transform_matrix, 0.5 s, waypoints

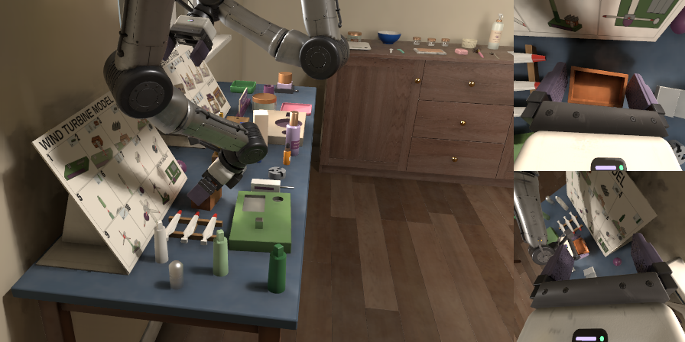R 281 -133 333, 13 75 -65, 99 -17 0, 94. L 168 -35 40, 64 7 -77, 11 -99 0, 94. Base. Camera -332 881 581, 33 -84 -43, -92 -38 3
right matrix: 0.115 0.985 0.127 0.281 0.640 -0.172 0.749 -0.133 0.760 -0.005 -0.650 0.333; gripper: 0.094
left matrix: 0.761 0.108 0.639 0.168 0.084 -0.994 0.069 -0.035 0.643 0.001 -0.766 0.040; gripper: 0.094
base: 0.000 0.000 0.000

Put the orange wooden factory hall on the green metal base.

right matrix: 0.115 0.985 0.128 0.281 0.639 -0.172 0.749 -0.133 0.760 -0.004 -0.650 0.333
left matrix: 0.761 0.109 0.639 0.169 0.084 -0.994 0.069 -0.035 0.643 0.002 -0.766 0.040; gripper: 0.069
